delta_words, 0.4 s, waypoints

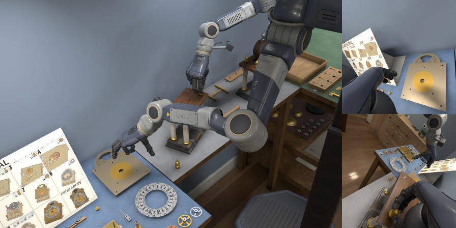R 67 852 1188, 0 100 0, -49 0 -87, 10, tips 13 33 123, 24 58 125, 7 59 125, -10 41 57, -22 41 51. L -189 897 887, 0 100 0, 99 0 -12, 96, tips 13 16 122, 22 -115 120, 4 -116 123, -14 -114 119, -21 -38 54. Base. Camera 1889, -4 63 77, 100 7 0

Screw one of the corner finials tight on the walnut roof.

R right 1 up 2 cw 5 close 10t509516494i497492497m499490495r500502499l500500500 L right 1 tipaway 0t499500500i500498499m500499500r500500500l500501501 B500500500
